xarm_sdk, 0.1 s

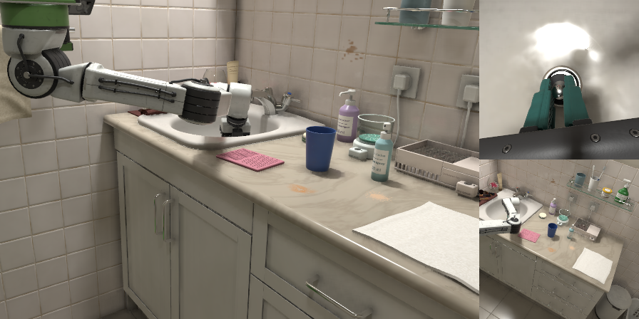R 951 71 741, 16 36 -92, 91 -41 0, 16. Camera 42 -1123 1204, 59 74 -31, 79 -61 4
arm.set_servo_cartesian([951.4, 71.4, 740.5, -179.7, -22.9, 65.5])
arm.set_gripper_position(146)

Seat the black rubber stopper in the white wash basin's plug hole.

arm.set_servo_cartesian([953.0, 72.5, 728.3, -179.9, -23.0, 65.4])
arm.set_gripper_position(0)
